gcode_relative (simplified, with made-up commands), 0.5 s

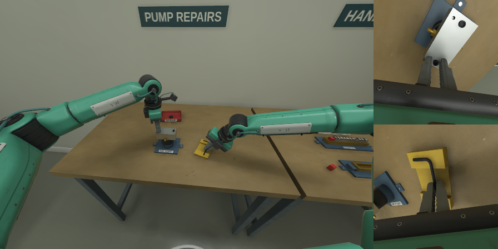R 546 -151 843, 25 44 -86, -44 -74 -50, 4. L 611 84 938, 0 -1 -100, -99 -17 0, 15. Camera 141 -9 1323, 78 -7 -62, -9 -100 0

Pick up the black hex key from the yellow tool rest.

T1 G91 G1 X0.0 Y0.1 Z0.0 A0.0 B0.0 C0.0 S0.1
T2 G91 G1 X0.2 Y0.1 Z-0.4 A0.1 B0.1 C64.2 S14.5
